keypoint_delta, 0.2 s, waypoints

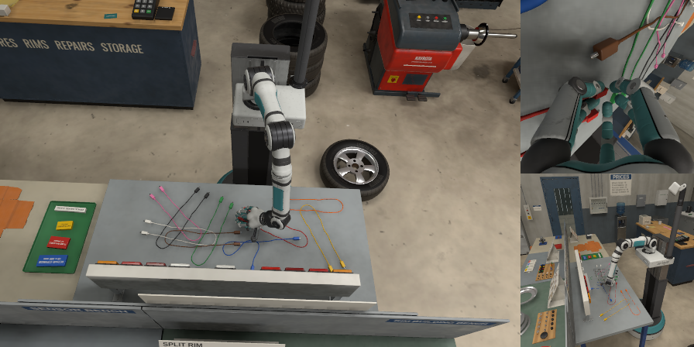R -35 1517 730, -69 64 32, -23 -62 75, 26, tips 0 -21 147, 19 -6 147, 12 17 147, -12 17 147, -21 -5 147. Base. Camera 2393, 3 84 54, 100 -4 0

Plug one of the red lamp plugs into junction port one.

R500500500499497504501504496t500498500i494502500m497495500r503495500l499498500 B500500500
